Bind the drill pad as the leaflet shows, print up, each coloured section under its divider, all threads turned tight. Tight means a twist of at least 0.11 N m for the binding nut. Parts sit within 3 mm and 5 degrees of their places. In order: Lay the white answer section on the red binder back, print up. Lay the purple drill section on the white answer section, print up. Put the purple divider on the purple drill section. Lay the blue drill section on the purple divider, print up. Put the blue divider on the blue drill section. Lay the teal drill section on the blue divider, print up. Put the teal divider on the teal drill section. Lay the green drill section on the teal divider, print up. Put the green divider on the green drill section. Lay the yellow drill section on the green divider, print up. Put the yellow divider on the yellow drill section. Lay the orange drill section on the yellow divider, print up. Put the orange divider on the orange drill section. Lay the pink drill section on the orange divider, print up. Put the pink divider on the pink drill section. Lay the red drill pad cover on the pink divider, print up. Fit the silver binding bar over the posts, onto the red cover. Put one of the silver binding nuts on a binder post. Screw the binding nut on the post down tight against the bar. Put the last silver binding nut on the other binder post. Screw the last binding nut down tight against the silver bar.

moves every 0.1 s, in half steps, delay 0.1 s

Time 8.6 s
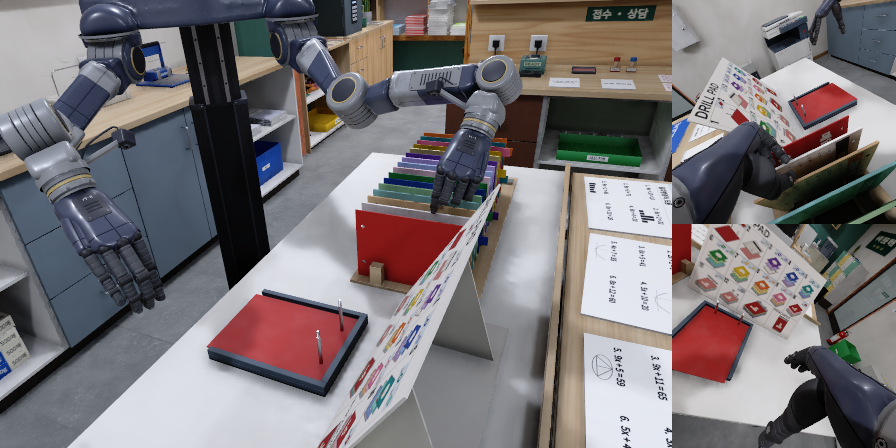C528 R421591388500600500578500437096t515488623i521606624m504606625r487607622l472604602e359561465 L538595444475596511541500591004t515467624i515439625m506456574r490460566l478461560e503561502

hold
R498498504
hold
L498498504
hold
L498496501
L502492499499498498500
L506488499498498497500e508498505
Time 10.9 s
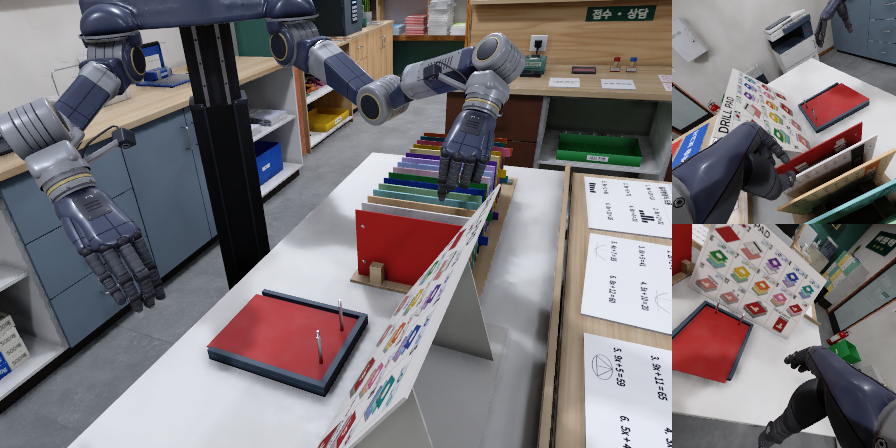C528 R421591388500600500578500437096t515488623i521606624m504606625r487607622l472604602e359561465 L539588440481598506541502591004t515467624i515439625m506456574r490460566l478461560e521565518

L484516509506500506500e515498517
L487512510506500506500e512494512
L489510509503500505500e511496510
L491508508502500503500e507498508
L492506507e505498501
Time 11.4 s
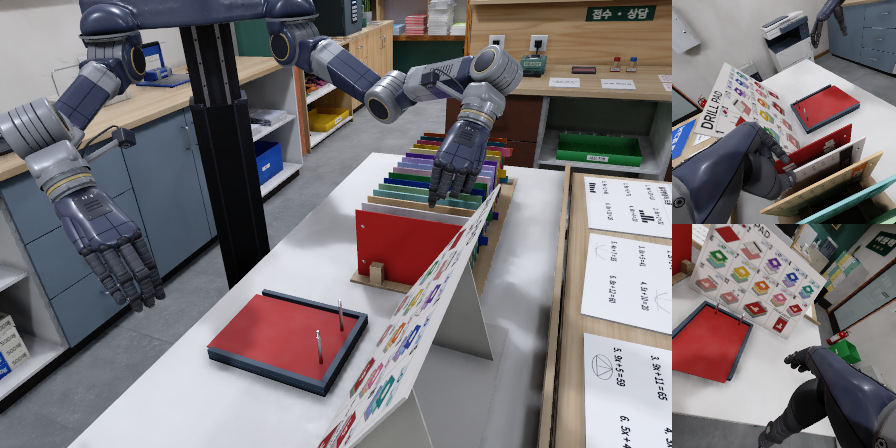C528 R421591388500600500578500437096t515488623i521606624m504606625r487607622l472604602e359561465 L536592442476596511541500591004t515467624i515439625m506456574r490460566l478461560e524565522

L498502504501500502500
hold
hold
L497504502
L496512505
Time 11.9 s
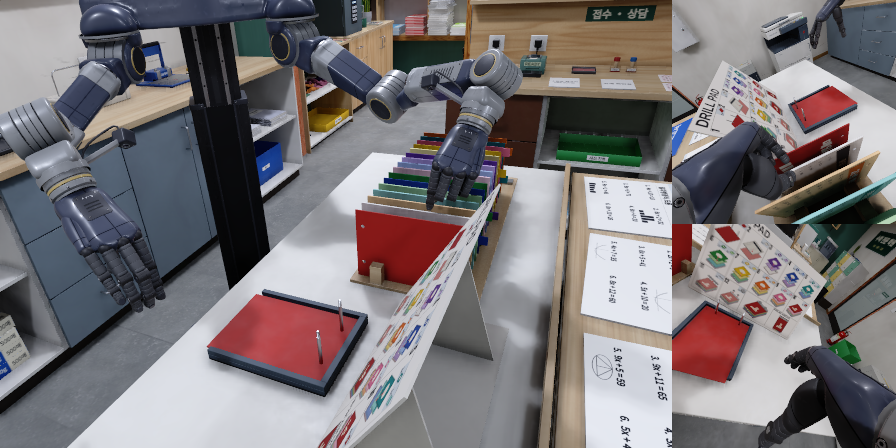C528 R421591388500600500578500437096t515488623i521606624m504606625r487607622l472604602e359561465 L536593443475596512541500591004t515467624i515439625m506456574r490460566l478461560e524565523

L496524505
L498532504
L499528503
L499518503
L497508502
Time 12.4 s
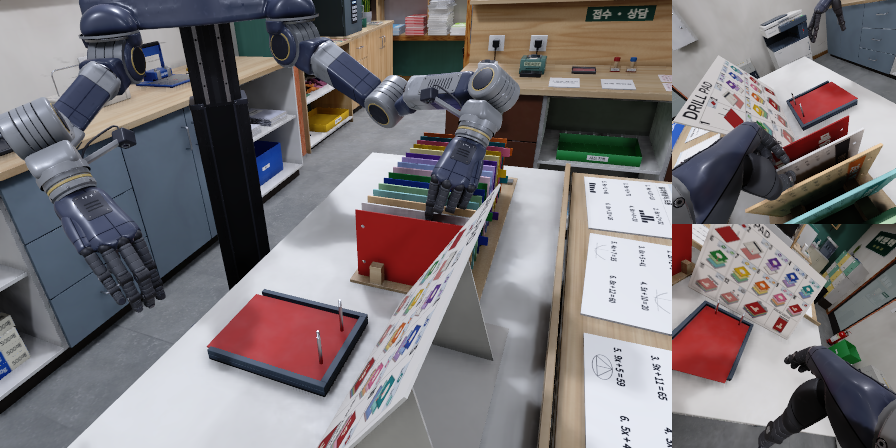C528 R421591388500600500578500437096t515488623i521606624m504606625r487607622l472604602e359561465 L536599443475596512541500591004t515467624i515439625m506456574r490460566l478461560e523569523

hold
L497498502499500498500
hold
L499498503
Lt500497500i501504500
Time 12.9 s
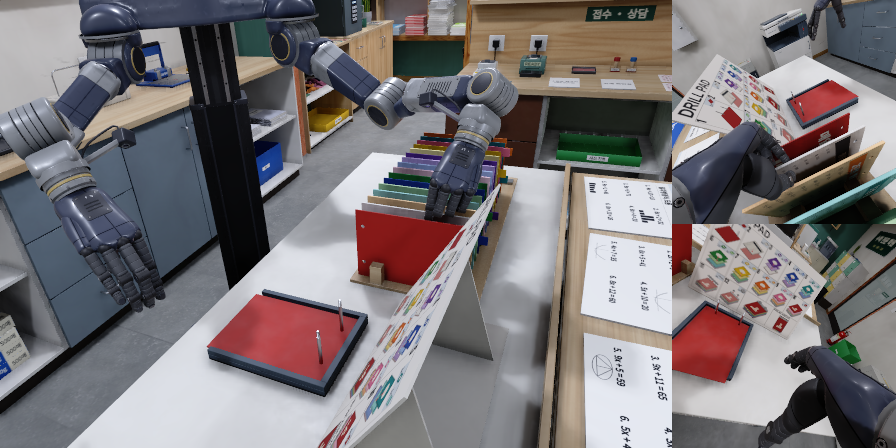C528 R421591388500600500578500437096t515488623i521606624m504606625r487607622l472604602e359561465 L535600443475596511541500591004t515467624i515439625m506456574r490460566l478461560e523569524

Lt500496500i501505500
Lt500496500i501505500
Lt499496500i500505500
Lt499496500i500505500
Lt500496500
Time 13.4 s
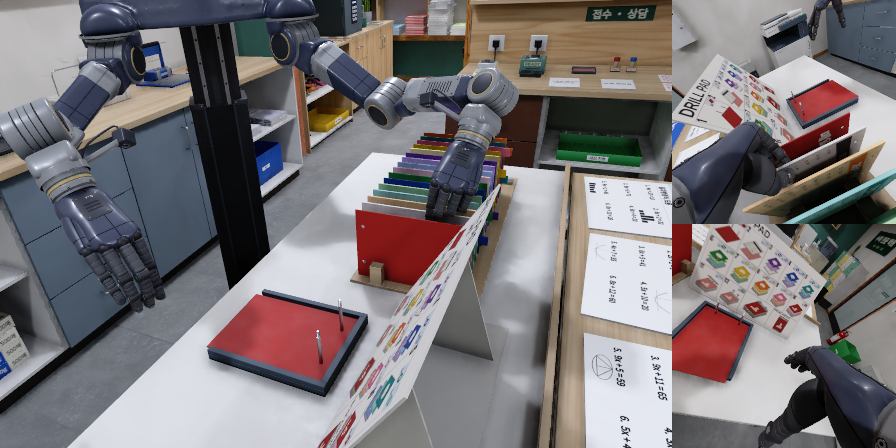C528 R421591388500600500578500437096t515488623i521606624m504606625r487607622l472604602e359561465 L536600443475596511541500591000t515462624i516445626m506456574r490460566l478461560e523569524

Lt501495498i501507497
Lt502484493i503519491m500500497r500500497l501500498
Lt504473487i506528485
Lt503471486i503529484m500500497r500500497l501500497
L498496504m500500497r500500497
